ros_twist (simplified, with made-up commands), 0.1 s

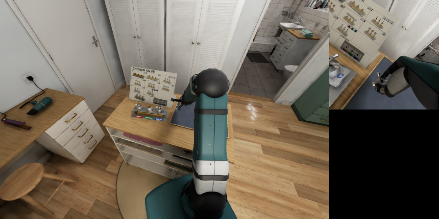R 622 -150 111, 12 17 -98, 85 -53 1, 10, tips 15 29 124, 15 64 125, 7 44 66. Base. Head -16 46. Camera -8 150 775, 68 -19 -71, -28 -96 0

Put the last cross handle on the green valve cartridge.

twist: {linear: {x: 0.107, y: 0.256, z: 0.108}, angular: {x: -0.34, y: 0.10, z: 0.88}}
gripper: {position: 0.000}
thumb: {thumb_x: 0.000, thumb_y: 0.000, thumb_z: 0.000}
index: {index_x: 0.000, index_y: 0.000, index_z: 0.000}
middle: {middle_x: 0.000, middle_y: 0.000, middle_z: 0.000}
cmd_vel: {linear: {x: 0.000, y: 0.000}, angular: {z: 0.00}}
head: {pan: 0.00, tilt: 0.00}
